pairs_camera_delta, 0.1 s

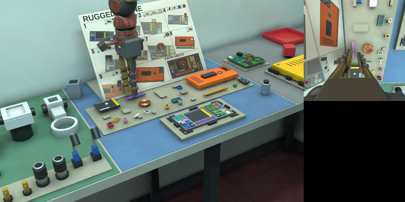R -65 -41 1116, 7 87 48, 49 39 -78, 19. Camera 545, -6 -87 -48

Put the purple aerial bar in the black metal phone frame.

position x=-5 y=+3 z=+4 rotation rx=+0.3 ry=+1.1 rz=+1.0
